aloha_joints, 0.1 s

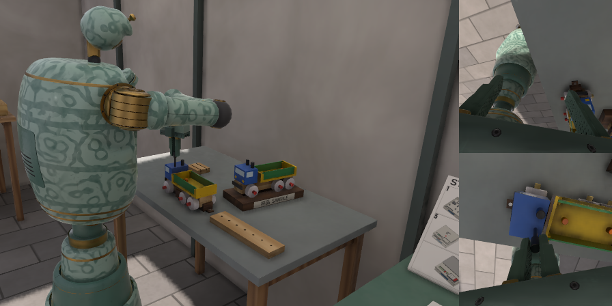R joints 87 2 -91 94 115 -108 -76, 387 67 171, 1 1 -100, 40 -92 0, 12. L joints 40 84 -34 118 142 -112 129, 330 362 223, -17 -30 -94, 87 -50 0, 90. Torso joints 356. Base. Camera -402 -1198 658, 61 73 -31, 77 -64 4
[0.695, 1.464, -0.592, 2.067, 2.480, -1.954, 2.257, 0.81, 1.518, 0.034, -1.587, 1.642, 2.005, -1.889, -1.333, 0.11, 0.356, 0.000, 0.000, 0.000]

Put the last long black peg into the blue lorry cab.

[0.695, 1.464, -0.592, 2.067, 2.480, -1.954, 2.257, 0.81, 1.504, 0.035, -1.592, 1.641, 1.988, -1.881, -1.337, 0.00, 0.356, 0.000, 0.000, 0.000]
